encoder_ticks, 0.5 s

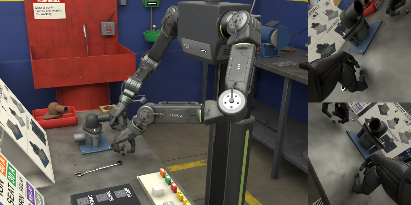R joints 7 38 -45 112 7 -59 43, 421 -144 7, 0 0 -100, 98 22 0, 14, tips 14 21 90, 15 58 92, 5 37 63, -8 34 55, -18 33 51. L joints 30 30 -57 90 33 -48 13, 503 74 7, 0 0 -100, -79 61 0, 14, tips 14 -21 91, 14 -58 92, 5 -36 62, -8 -34 55, -18 -33 50. Torso joints 859. Base. Camera 991 1117 624, -48 -81 -34, -86 51 1
2127,2478,1537,3317,2125,1376,2535,14,14,21,90,15,58,92,5,37,63,-8,34,55,-18,33,51,2386,2388,1394,3069,2424,1507,2193,14,14,-21,91,14,-58,92,5,-36,62,-8,-34,55,-18,-33,50,859,0,0,2048

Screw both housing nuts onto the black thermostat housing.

2121,2469,1535,3298,2110,1390,2540,12,14,23,90,14,55,91,5,37,63,-8,34,55,-18,33,50,2381,2382,1390,3050,2422,1525,2185,12,14,-24,91,14,-55,91,5,-37,62,-8,-34,55,-18,-33,50,859,0,0,2048
